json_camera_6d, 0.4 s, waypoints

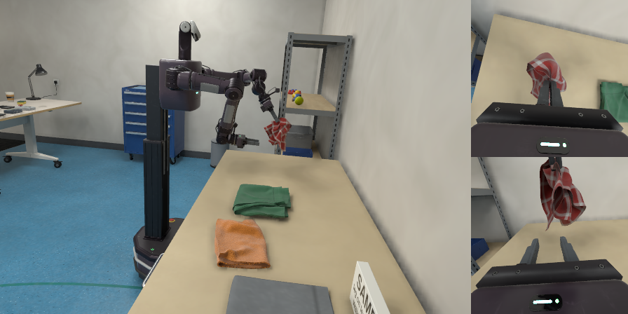R 128 -85 1912, 99 14 3, -1 29 -96, 43. L 236 -210 1844, 51 86 5, -13 13 -98, 3. Base. Camera 1417, 6 -95 -29
{"right": {"position": [0.128, -0.085, 1.912], "rotation": [0.146, -0.945, -0.292, -0.014, 0.293, -0.956], "gripper": 0.043}, "left": {"position": [0.236, -0.210, 1.844], "rotation": [0.852, -0.491, -0.182, -0.134, 0.132, -0.982], "gripper": 0.003}, "base": [0.000, 0.000, 0.000]}

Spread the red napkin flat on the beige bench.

{"right": {"position": [0.168, -0.081, 1.918], "rotation": [0.079, -0.953, -0.292, -0.048, 0.289, -0.956], "gripper": 0.043}, "left": {"position": [0.237, -0.209, 1.845], "rotation": [0.852, -0.491, -0.182, -0.134, 0.132, -0.982], "gripper": 0.003}, "base": [0.000, 0.001, 0.000]}
